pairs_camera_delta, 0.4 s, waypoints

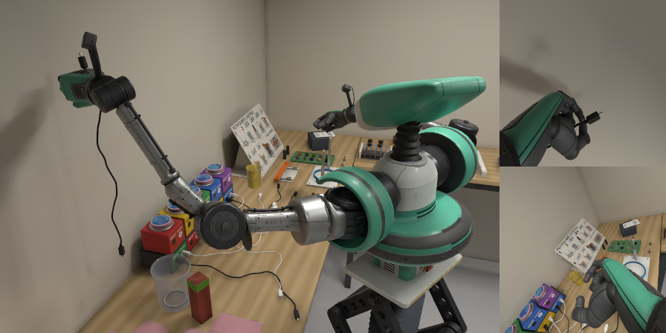R 254 -158 1542, -86 48 17, 4 -28 96, 16, tips 17 25 107, 17 69 108, 7 44 74, -10 40 66, -21 39 60. L -384 -221 911, -9 -46 88, 98 -19 0, 0, tips 17 -38 106, 19 -53 108, 7 -44 68, -10 -42 60, -22 -40 54. Base. Camera 895, -4 -90 -43

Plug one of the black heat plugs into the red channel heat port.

R: position x=+0 y=+0 z=+0 grip=+1 thumb thumb_x=+0 thumb_y=+0 thumb_z=+0 middle middle_x=+0 middle_y=+0 middle_z=+0 ring ring_x=+0 ring_y=+0 ring_z=+0 little little_x=+0 little_y=+0 little_z=+0 | L: position x=+0 y=+0 z=+0 thumb thumb_x=+1 thumb_y=-4 thumb_z=-2 index index_x=+1 index_y=+4 index_z=-2 middle middle_x=+0 middle_y=+0 middle_z=+0 ring ring_x=+0 ring_y=+0 ring_z=+0 little little_x=+0 little_y=-1 little_z=+0 | base forward=+0 left=+0 turn_left=+0.0
